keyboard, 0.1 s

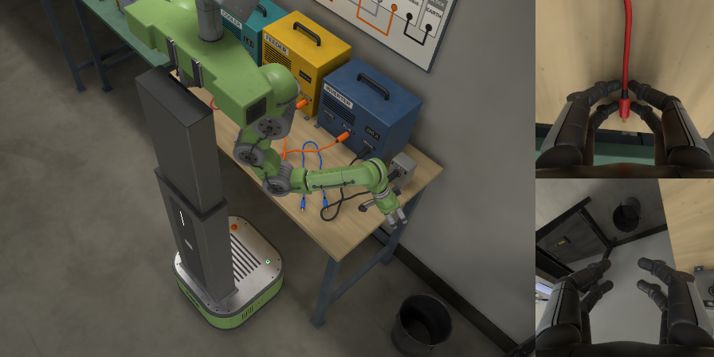R 453 1367 835, 48 87 -10, -22 23 95, 36, tips 18 -26 147, 18 26 146, -18 26 146, -18 -26 146. L -316 1502 1716, -1 100 1, -67 0 -74, 8, tips 18 11 147, 18 -13 146, -18 -15 147, -18 15 147. Base. Camera 2337, 1 81 59, 100 -1 0

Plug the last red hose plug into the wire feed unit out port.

R> x1 L> x8 thumb 0 -2 0 index 0 1 0
